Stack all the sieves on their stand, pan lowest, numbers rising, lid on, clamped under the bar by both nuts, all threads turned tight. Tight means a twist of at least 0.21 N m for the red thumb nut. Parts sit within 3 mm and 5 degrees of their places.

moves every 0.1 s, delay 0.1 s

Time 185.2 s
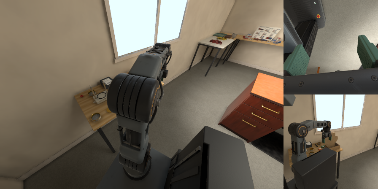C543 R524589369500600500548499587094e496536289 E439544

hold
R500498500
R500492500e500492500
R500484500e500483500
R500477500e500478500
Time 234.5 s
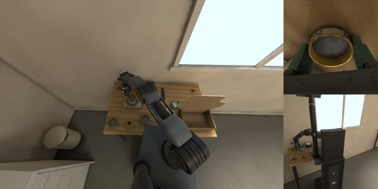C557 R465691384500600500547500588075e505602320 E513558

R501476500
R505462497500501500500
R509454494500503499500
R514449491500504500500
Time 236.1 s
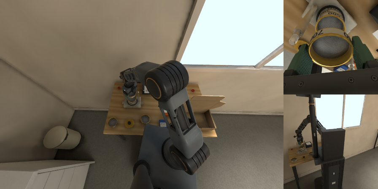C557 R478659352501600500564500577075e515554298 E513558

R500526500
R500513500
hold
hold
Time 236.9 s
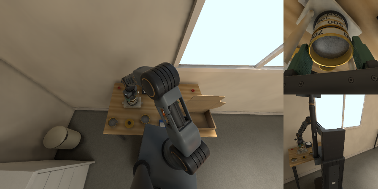C557 R478666352500600500564500577075e513557301 E513558

R500503499
R500504500
R500504500
R500504500
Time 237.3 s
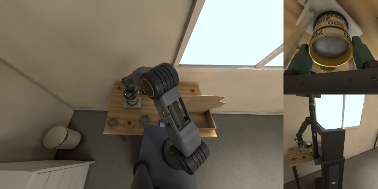C557 R478668351500600500564500577075e513558302 E513558

R500504500
hold
hold
hold
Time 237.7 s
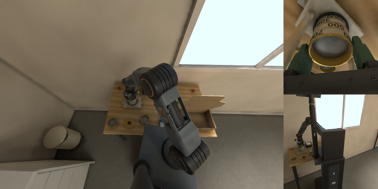C557 R478668351500600500564500577075e513559302 E513558

R501500500500500500513
hold
hold
hold
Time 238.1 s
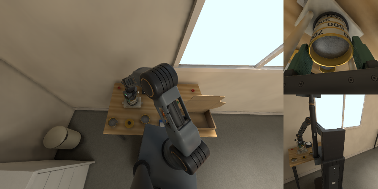C557 R478668351500600500564500577081e513559302 E513558

hold
hold
hold
hold
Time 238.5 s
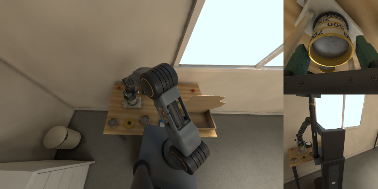C557 R478668351500600500564500577088e513558302 E513558

R500490500
R500478500
R500465500
R499457498
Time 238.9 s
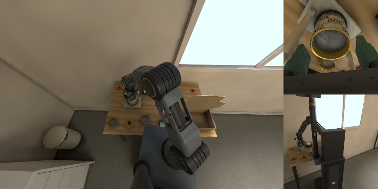C557 R478660351500600500564500577088e515554299 E513558

R494455492
R487461484500500500506
R478480473
R472499465
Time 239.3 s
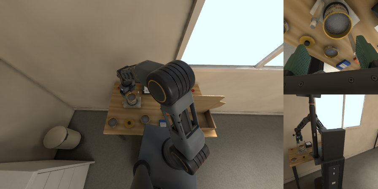C557 R472644345500600500564500577088e517547290 E513558

R469512462
R470518462
R471523464
R472526466
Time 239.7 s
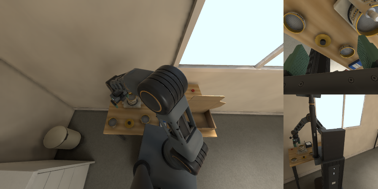C557 R459651328500600500564500577094e510548285 E513558

R473528467
R474530468
R476534470
R478536473
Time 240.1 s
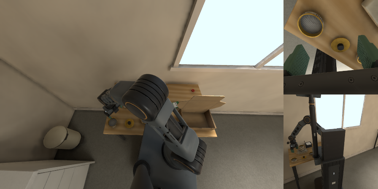C557 R448665314500600500564500577094e499555283 E513558

R481538477
R485538482
R491531489
R496522495
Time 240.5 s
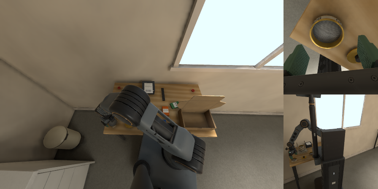C557 R441681306500600500564500577094e490565282 E513558

R499512498
hold
hold
hold
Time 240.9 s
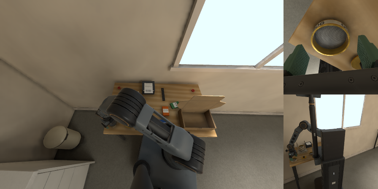C557 R441684305500600500564500577094e488567283 E513558

hold
R499507501
R499514501500500500492
R499517501
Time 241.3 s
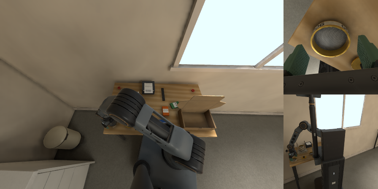C557 R441687306500600500564500577094e487569283 E513558

R500515500
R500508500
hold
R500500500
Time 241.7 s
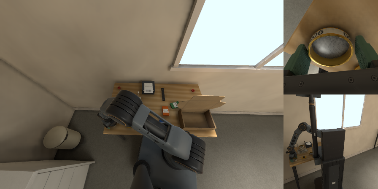C557 R441691306500600500564500577086e485572284 E513558

hold
hold
hold
R500500500500500500481
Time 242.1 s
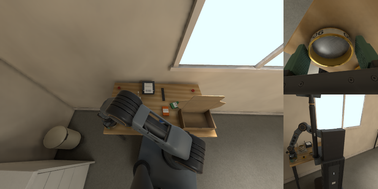C557 R441691306500600500564500577086e485572284 E513558

hold
hold
hold
hold
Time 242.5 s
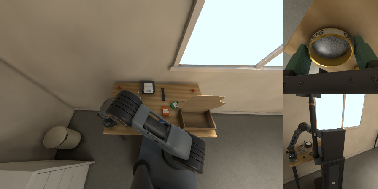C557 R440691306500600500564500577075e485572284 E513558

hold
hold
hold
hold
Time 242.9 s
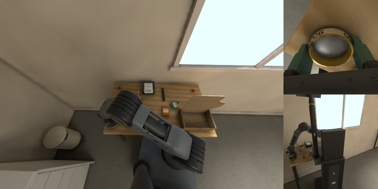C557 R440691306500600500564500577075e485572284 E513558

hold
R501489500
R503477501
R510465505
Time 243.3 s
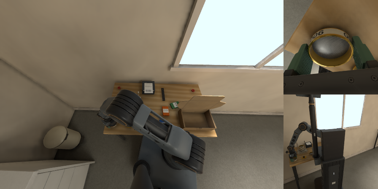C557 R441686306500600500564500577075e487568283 E513558

R518459509
R524458513
R528460516
R531462520
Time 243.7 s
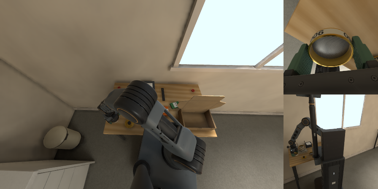C557 R451669311500600500564500577075e499555282 E513558

R531464523
R530466527
R529467530
R528470533
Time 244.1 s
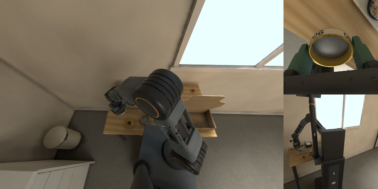C557 R464653323500600500564500577075e512546283 E513558

R527472537
R524476541
R521482544
R517496544
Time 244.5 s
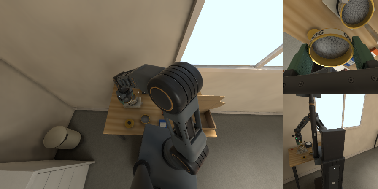C557 R474643340500600500564500577075e519544287 E513558

R513511541
R507529526
R503540510
R500537501
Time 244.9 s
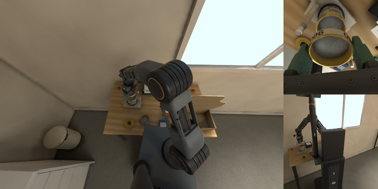C557 R478654352500600500564500577075e517552297 E513558

R499526500
R500513499
hold
hold
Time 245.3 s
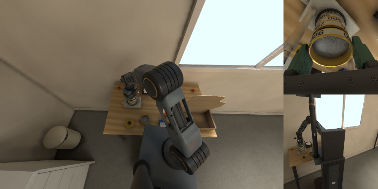C557 R478661351500600500564500577075e515555299 E513558

hold
R500500500
R500502500
R500503500
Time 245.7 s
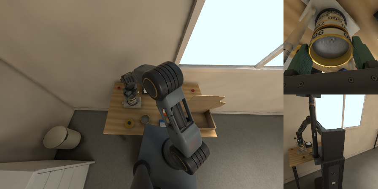C557 R478661351500600500564500577075e515555299 E513558

R500504500
R500504500
R500504500
R500504500
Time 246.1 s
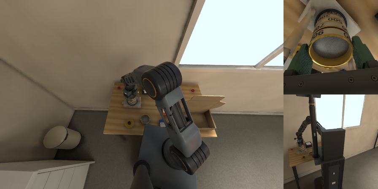C557 R478663351500600500564500577075e514556300 E513558

hold
hold
R500501500500500500513
hold
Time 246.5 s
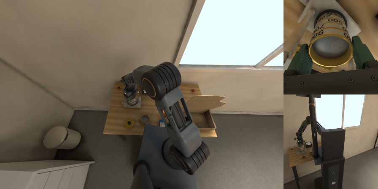C557 R478664351500600500564500577075e514556300 E513558

hold
hold
hold
hold
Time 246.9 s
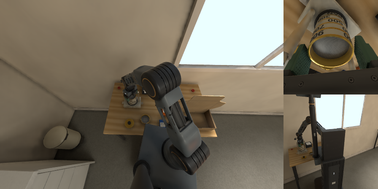C557 R478664351500600500564500577088e514556300 E513558

hold
hold
R500489500
R500476500
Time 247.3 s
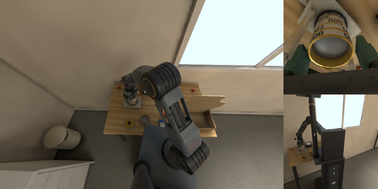C557 R478662351500600500564500577088e515555300 E513558

R501463500
R505457498500502500506
R517465491500507500500
R529480484500513500500
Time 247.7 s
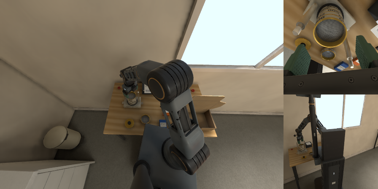C557 R483645349500600500569500572088e521547292 E513558

R532495480500517500500
R528506480499518500500
R523511480499518500500
R520513481500517499500
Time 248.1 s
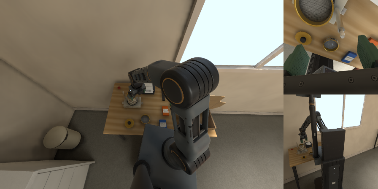C557 R494647341499600500584501554094e527541286 E513558

R517515481500517499500
R514516481500518500500
R512516481500518500500
R511516480500518500500
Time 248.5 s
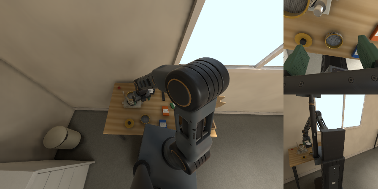C557 R500654333500600500596500529094e529540284 E513558

R510517480500518500500
R509519481500518500500
R507520481500517500500
R506521480500517500500
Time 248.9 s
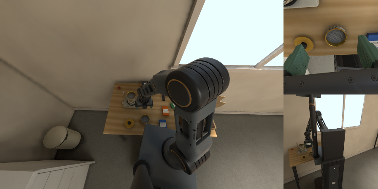C557 R504662324500600500600500503094e528541285 E513558

R506523479500517500500
R505526479500517500500
R503531479499517500500
R502533481499515500500
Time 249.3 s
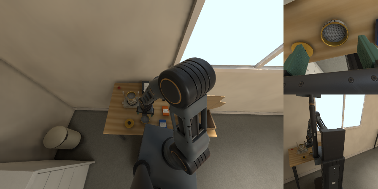C557 R506674315500600500597500476094e523544290 E513558

R502530487500510500500
R501523493
R500512497
R500503500500500500500
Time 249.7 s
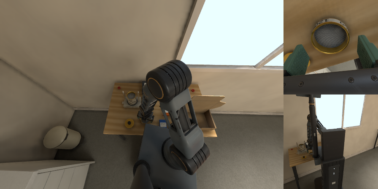C557 R506684311500600500595500468094e517551296 E513558

hold
hold
R501507501
R501514503500500500492
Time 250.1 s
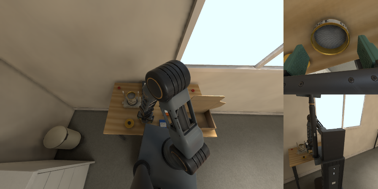C557 R506685312500600500595500468094e517552297 E513558

R501517503
R500515501
R500509500
hold
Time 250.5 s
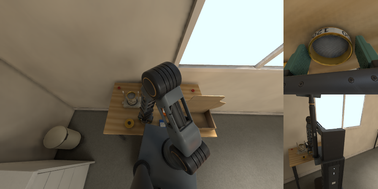C557 R507691312500600500595500468086e514557301 E513558

hold
hold
hold
hold
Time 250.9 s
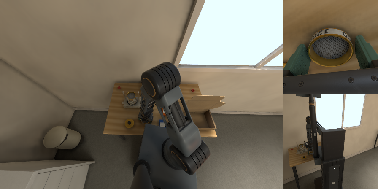C557 R507691312500600500595500468086e514557301 E513558

R500500500500500500480
hold
hold
hold
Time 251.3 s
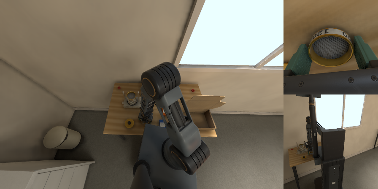C557 R507691312500600500595500468075e514557301 E513558

hold
hold
hold
hold
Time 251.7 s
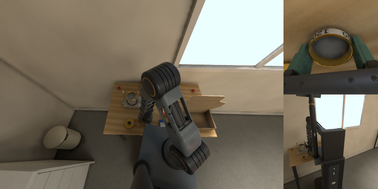C557 R507691312500600500595500468075e514557301 E513558

R500489500
R498478500500499500500
R492467503500494500500
R486462506500488500500
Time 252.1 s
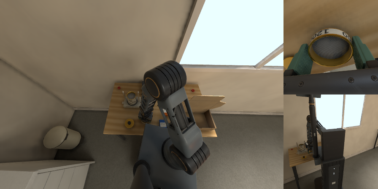C557 R505682313500600500596500471075e518550295 E513558

R483463509500485500500
R482468510500483500500
R482472511500483500500
R483475511500483500500
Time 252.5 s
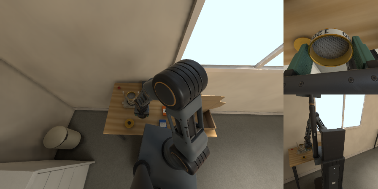C557 R497668317500600500600500495075e522543285 E513558

R484477512500483500500
R485479513500482500500
R485480513500482500500
R485480514500483500500
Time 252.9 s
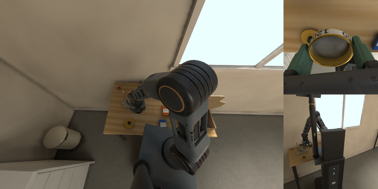C557 R491658322500600500597500522075e523541282 E513558

R486480516500483500500
R487481518500482500500
R488482519500483500500
R488482521500483500500
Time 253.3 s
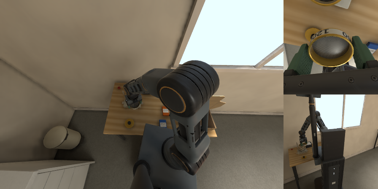C557 R485650330500600500588500547075e523541282 E513558

R488482524500483501500
R488484527500483501500
R490488533500483500500
R491495537500484500500
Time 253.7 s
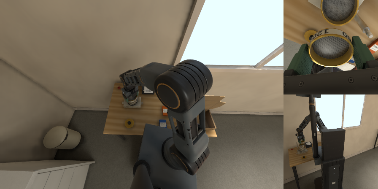C557 R480643342500600500573500568075e522544287 E513558

R494513530500488500500
R497530520500493500500
R499532509
R500524502
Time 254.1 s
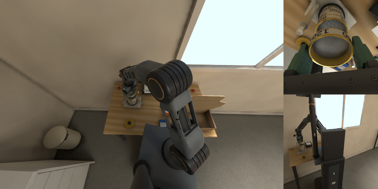C557 R478652351500600499564500577075e517551296 E513558

R501512499
hold
R500500500
hold
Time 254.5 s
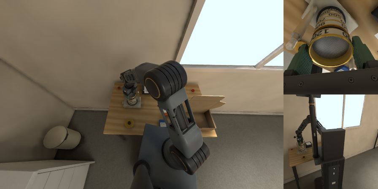C557 R478656351500600500564500577075e516552297 E513558

R500500500
R500501500
R500503500
R500504500
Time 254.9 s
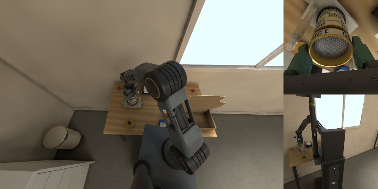C557 R478657352500600500564500577075e516553298 E513558

R500504500
R500504500
R500504500
R500503500
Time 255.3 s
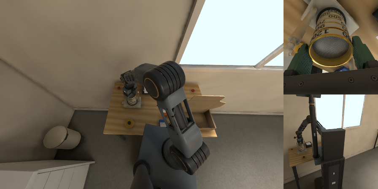C557 R478658352500600500564500577075e515554298 E513558

hold
hold
R500500500500500500513
hold
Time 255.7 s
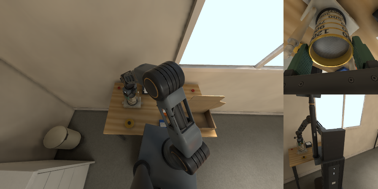C557 R478658352500600500564500577075e515554298 E513558

hold
hold
hold
hold
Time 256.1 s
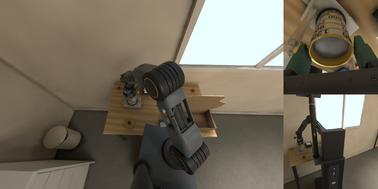C557 R478658352500600500564500577088e515554298 E513558

hold
hold
hold
hold
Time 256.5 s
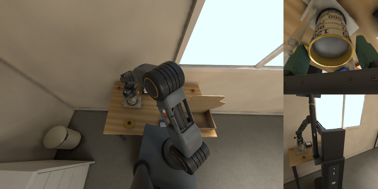C557 R478658352500600500564500577088e515554298 E513558

R501490500
R500479499
R500468495
R499464488500501500464
